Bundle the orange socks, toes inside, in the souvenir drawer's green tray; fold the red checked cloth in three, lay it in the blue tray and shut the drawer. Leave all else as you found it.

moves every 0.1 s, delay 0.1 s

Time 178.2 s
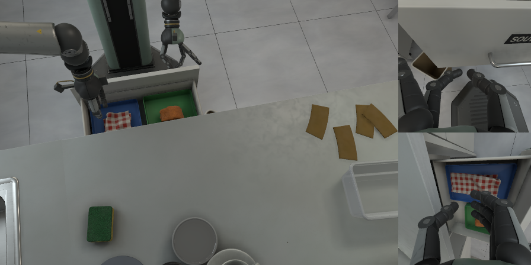C569 R434743364510596473473529592024t500479645i523520647m500520647r477520647e364644360 L495786434507564423400500491008t500514645i523397629m500488646r477397629e551706509

R491474498505498501500e485473506
R496486499
hold
hold
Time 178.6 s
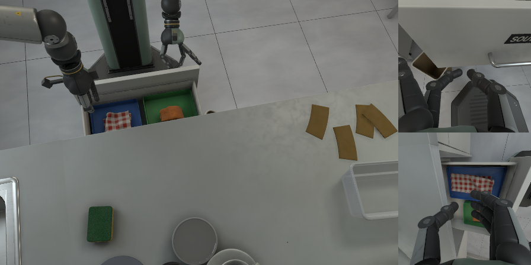C569 R431736364510597477471525592024t500479645i523520647m500520647r477520647e360637362 L495786434507564424400500491008t500514645i523397629m500488646r477397629e551707509

hold
hold
hold
R501510501501500501500
R503522502502501502500
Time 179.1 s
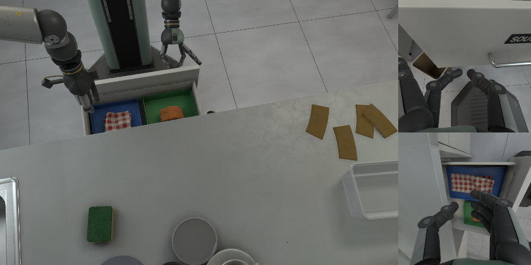C569 R432736364510597477471525593024t500479645i523520647m500520647r477520647e360637362 L495786434507564424400500491008t500514645i523397629m500488646r477397629e551707509

R506535503503501503500
R508544503504501503500
R508550503504501504500
R508551503504502504500e527532498
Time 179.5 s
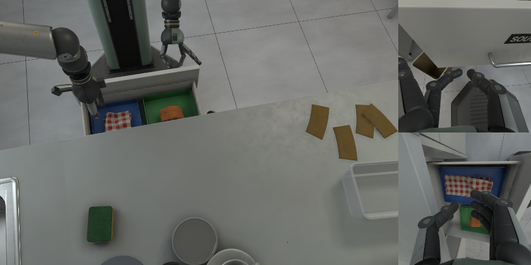C569 R434750365506598482471519594024t500479645i523520647m500520647r477520647e367647360 L495786434507564424400500491008t500514645i523397629m500488646r477397629e551707509

R508553504505502504500e528532500
R509552504505501504500
R508552504504501504500
R507550504504501504500
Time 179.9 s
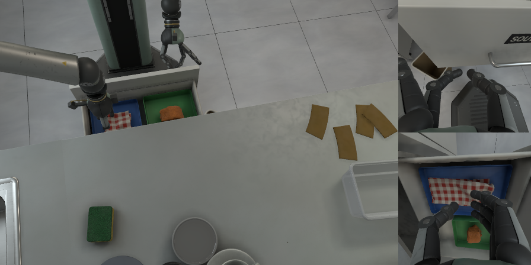C569 R438776366498600490473509596024t500479645i523520647m500520647r477520647e381665359 L495786434507564424400500491008t500514645i523397629m500488646r477397629e551707509

R505541504503501503500
R503529504501501502500
R500521504
R499516504500500500500
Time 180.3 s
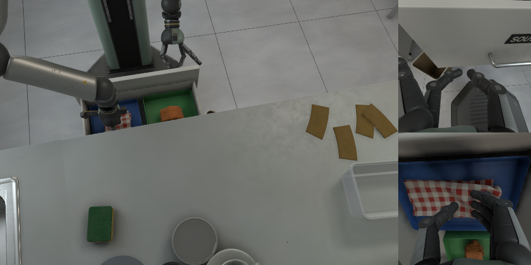C569 R441793368494600494474504596024t500479645i523520647m500520647r477520647e388675362 L495786434507564424400500491008t500514645i523397629m500488646r477397629e551707509

R498511504
R498508505
R498504505
R499501504
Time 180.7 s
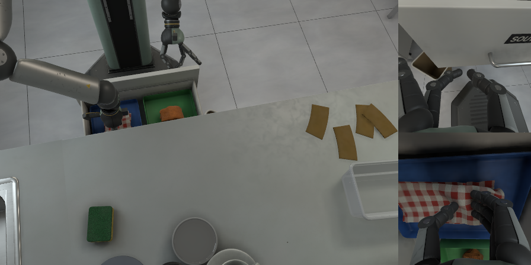C569 R440798369494600494474504596024t500479645i523520647m500520647r477520647e388678363 L495786434507564424400500491008t500514645i523397629m500488646r477397629e551707509

R499494503
R499487502
R499476499499500499500e495483494
R498467498499500498500
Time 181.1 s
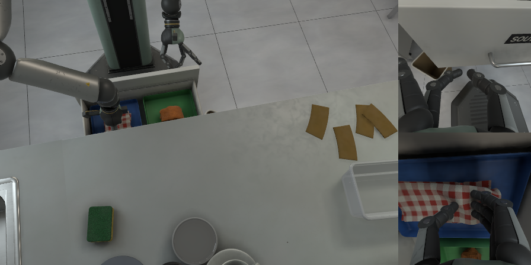C569 R440794370494600494474504596024t500479645i523520647m500520647r477520647e387675362 L495786434507564424400500491008t500514645i523397629m500488646r477397629e551707509

R494457497498499497500
R492450496496498496500
R491446494495499496500
R491445494495499496500e476464496
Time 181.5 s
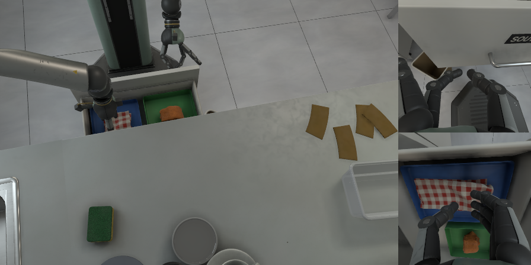C569 R438778369498600490472509596024t500479645i523520647m500520647r477520647e380665360 L495787434507564424400500491008t500514645i523397629m500488646r477397629e551707509

R491446495496499496500e477461498
R492447495496498495500
R492447495495498495500
R492450495496499496500
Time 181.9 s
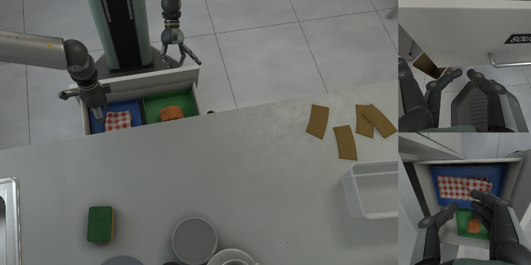C569 R434752366506598482471519594024t500479645i523520647m500520647r477520647e366646360 L495787434507564424400500491008t500514645i523397629m500488646r477397629e551707509

R493460496497499497500
R495472497498499498500
R497485498
R499495500499500500500
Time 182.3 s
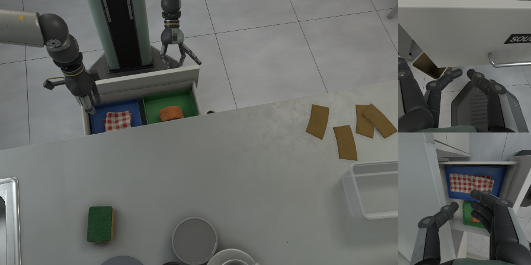C569 R432736364511597478471524593024t500479645i523520647m500520647r477520647e359638362 L495786434507564424400500491008t500514645i523397629m500488646r477397629e551707509

hold
hold
hold
hold
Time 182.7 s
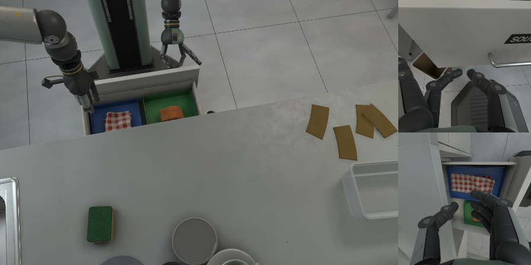C569 R432736364510597477471525592024t500479645i523520647m500520647r477520647e359638362 L495786434507564424400500491008t500514645i523397629m500488646r477397629e551707509

L499499496499498500500
L498499491498496501500
L496498484496495501500
L495497479495494501500
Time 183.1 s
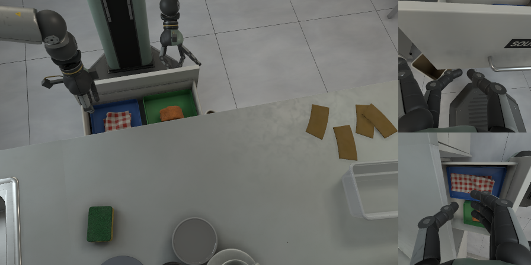C569 R432736364510597477471525592024t500479645i523520647m500520647r477520647e359638362 L494786431509563423401499488008t500514645i523397629m500488646r477397629e550708509

L497498477494493501500
L499498476494494502500
L501499475494495502500
L502500474493496502500e492512487
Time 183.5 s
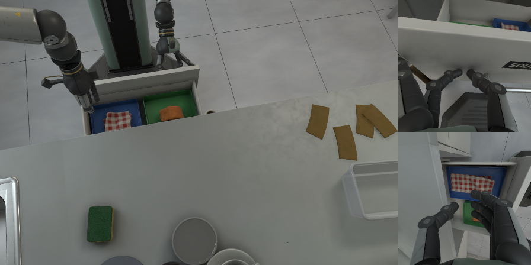C569 R431736364510597477471525592024t500479645i523520647m500520647r477520647e359638362 L493786421514557419402495479007t500513645i523397629m500488646r477397629e543714507

L505500467492497501500t500502500e494513483
L508499461491497500500e494512481
L511499456490498499500t500504501e494512479
L512500454490498499500t500504501e494513477
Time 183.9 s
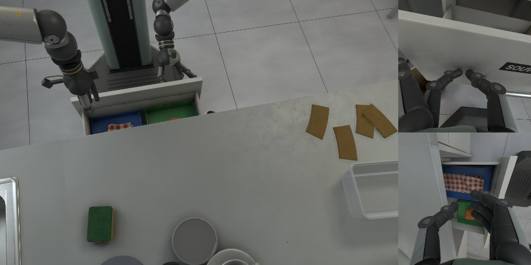C569 R432736364510597477471525592024t500479645i523520647m500520647r477520647e359638362 L495786407518547413404491475005t500511644i523397629m500488646r477397629e540719501

L513500453490498499500t500505502e494513475
L513499453490498499500t500505502e493512474
L512499453490498498500t500505502e491511473
L512499454490498498500t500505502e489511473
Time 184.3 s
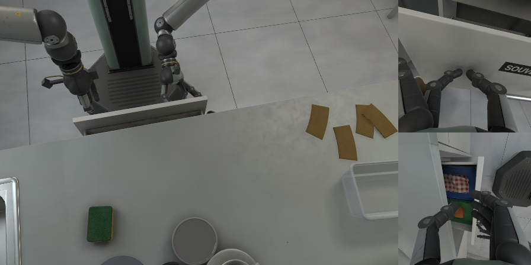C569 R432736364510597477471525592024t500479645i523520647m500520647r477520647e359638362 L500786384521532408404488474007t500513644i523397629m500488646r477397629e535725489

L511499456491499498500t500505502e488511473
L512500456491498498500e487510471
L512500458491498498500e484510469
L511499458491498498500e483509469
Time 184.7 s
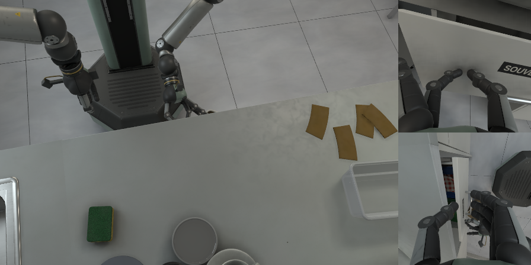C569 R432736364510597477471525592024t500479645i523520647m500520647r477520647e359638362 L504786366524518405405487473008t500514645i523397629m500488646r477397629e528730477

L509499464493499498500t500504502e484506472
L508499472495499499500e488504477
L506499480497499499500
L504499485t500502501
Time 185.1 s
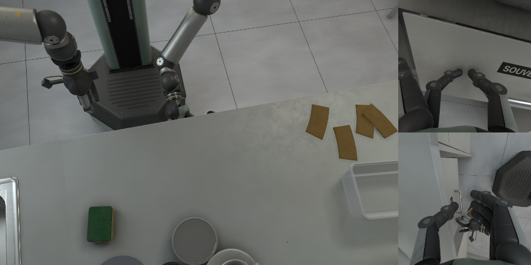C569 R431736364510597477471525592024t500479645i523520647m500520647r477520647e359638362 L507786353526510404405486472010t500516646i523397629m500488646r477397629e523732468

L503500488499500500500t500501500
L503500490t500498499
L503499492t500497498
L504499493t500498499
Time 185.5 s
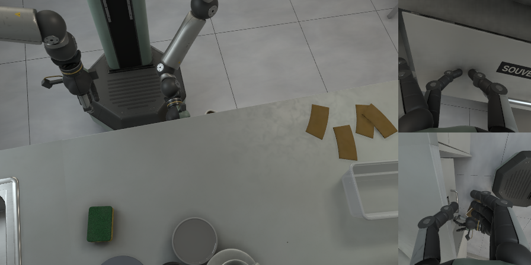C569 R431736364510597477471525592024t500479645i523520647m500520647r477520647e359638362 L507786349526509404405486473009t500515645i523397629m500488646r477397629e521732465

Lt500498500
hold
L505499495
hold
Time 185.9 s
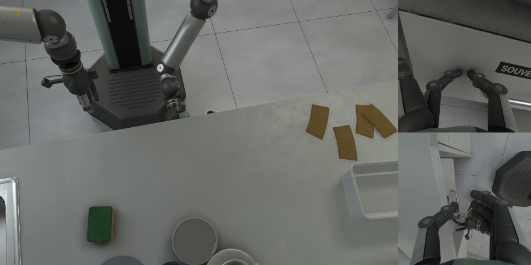C569 R431736364510597477471525592024t500479645i523520647m500520647r477520647e359638362 L507786348525509404405486474008t500514644i523397629m500488646r477397629e521732465

hold
hold
hold
hold
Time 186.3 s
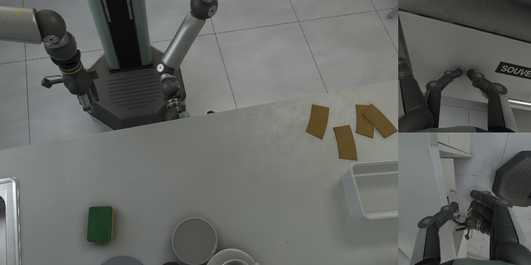C569 R431736364510597477471525592024t500479645i523520647m500520647r477520647e359638362 L507786348525509404404486474007t500513644i523397629m500488646r477397629e521732464

Lt500500502
hold
L506499497t500501502m500499500
L505499501t500502501
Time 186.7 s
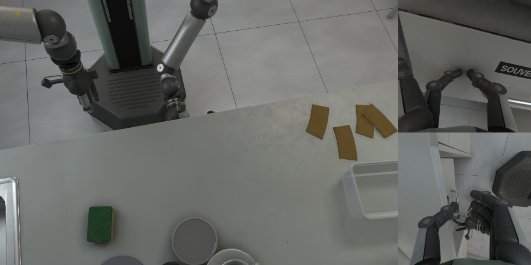C569 R431736364510597477471525592024t500479645i523520647m500520647r477520647e359638362 L507786349525509404404486474007t500513645i523397629m500488646r477397629e521732465

L502498507t500503501m500497500
L498497516t500504500m500497500
L494497525t500502500m500498500
L494495529t500504499m500496500e505499517
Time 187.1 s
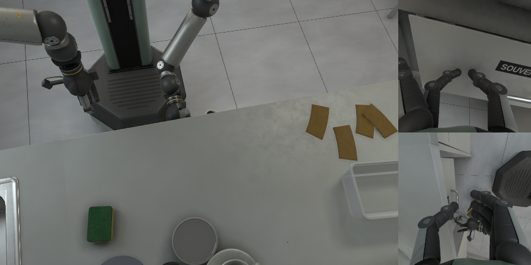C569 R432736363510597478471524593024t500479645i523520647m500520647r477520647e359638362 L507785353526509404405486473013t500516646i523397629m500486646r477397629e522732467

L496492530501501500500t500501499m500498500e513496519
L502487535505504499500t500504499m500496500e532488527
L506481542509507498500t500502500m500498500e547479533
L509477544510508498500t500505500m500495500e552471532
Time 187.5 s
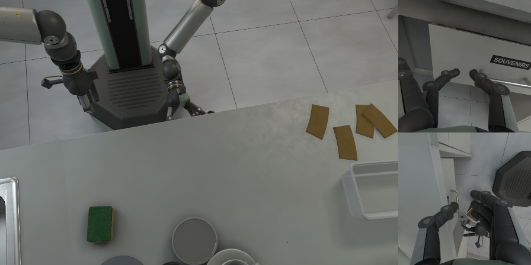C569 R431736364510597477471525592024t500479645i523520647m500520647r477520647e359638362 L507781367523514404404489476019t500519645i523397629m500482646r477397629e530729477

L510476543510508498500t500502500m500498500e551466529
L510477540510508498500t500505500m500495500
L509479537509508499500t500502500m500498500
L507483528507506499500t500505500m500496500
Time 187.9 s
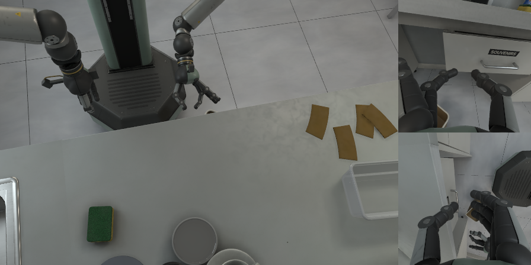C569 R432736364510597477471525592024t500479645i523520647m500520647r477520647e359638362 L512771387511530405401495487028t500523645i523397629m500478646r477397629e556711491

L504488519505504499500m500497500
L502494509
hold
hold
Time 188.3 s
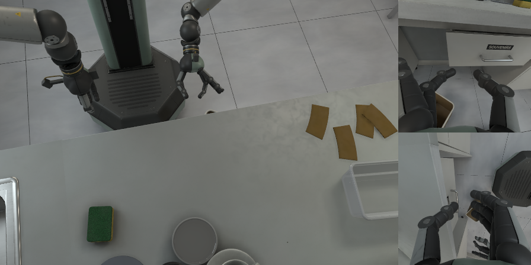C569 R432736364510597477471525592024t500479645i523520647m500520647r477520647e359638362 L514768392507535406400497491034t500527645i523397629m500475647r477397629e562705493

L499499500
hold
hold
L499499500
